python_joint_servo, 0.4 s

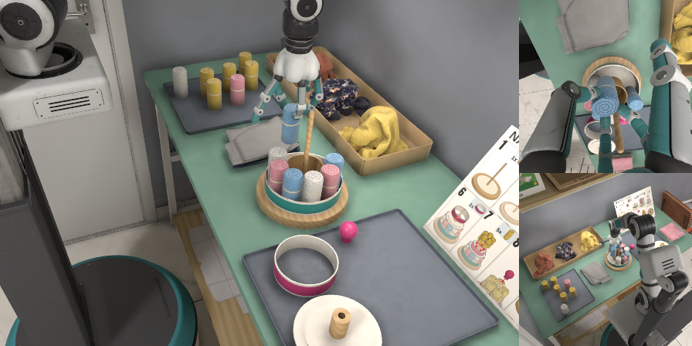R joints 17 31 106 0 42 50, 557 -146 1006, 0 0 -100, 40 -92 0, 38, tips 0 -26 147, 96 -31 142, 16 22 146, -16 22 146, -96 -31 142. Torso joints 783. Base. Camera 91 -933 1574, 34 69 -65, 91 -42 3
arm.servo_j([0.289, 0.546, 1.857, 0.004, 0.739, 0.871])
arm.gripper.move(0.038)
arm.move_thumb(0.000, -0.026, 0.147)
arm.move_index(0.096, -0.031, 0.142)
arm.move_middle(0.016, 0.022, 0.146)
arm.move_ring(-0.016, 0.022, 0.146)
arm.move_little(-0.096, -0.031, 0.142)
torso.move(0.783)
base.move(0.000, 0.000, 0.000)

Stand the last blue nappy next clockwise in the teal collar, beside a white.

arm.servo_j([0.287, 0.670, 1.845, 0.004, 0.628, 0.872])
arm.gripper.move(0.023)
arm.move_thumb(0.000, -0.023, 0.145)
arm.move_middle(0.014, 0.020, 0.145)
arm.move_ring(-0.014, 0.020, 0.145)
